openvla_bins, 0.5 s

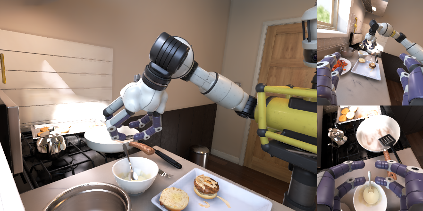R -120 104 651, -44 73 52, 82 9 57, 30, tips 29 -28 211, 29 27 211, -29 27 211, -29 -28 211. L 391 117 254, -79 -10 61, 60 -37 71, 202, tips 29 117 235, 29 -117 234, -29 -117 234, -29 117 234. Camera 381, 7 -98 -19

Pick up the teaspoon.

118 153 133 139 131 117 38 128 128 128 128 128 128 128 128 128 128 128 128 128 128 128 128 128 128 255 128 128 128 128 128 128 128 128 128 128 128 128
